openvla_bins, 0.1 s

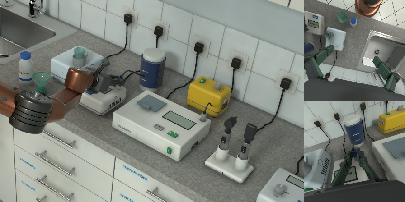R -132 -81 1982, 48 -2 88, 79 44 -42, 18. L -437 -460 1992, -12 82 55, -82 -40 42, 138. Camera 1160, 12 -82 -56

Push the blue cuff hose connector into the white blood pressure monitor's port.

128 129 128 130 129 126 1 128 128 128 128 128 128 255
